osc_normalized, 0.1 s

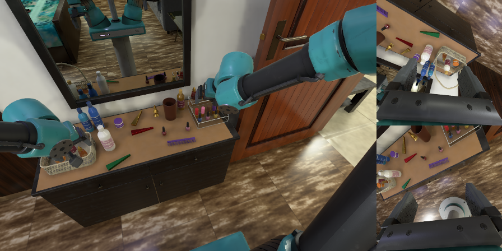R 520 -269 427, 49 6 -87, -24 -95 -21, 94. L 504 209 368, 28 -5 -96, -28 95 -14, 81. Camera 45 -25 868, 64 -21 -74, -31 -95 0

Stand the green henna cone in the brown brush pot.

[0.000, 0.000, 0.000, 0.000, 0.000, 0.000, -1.00, 0.032, -0.010, -0.044, -0.061, 0.040, 0.193, -0.64]
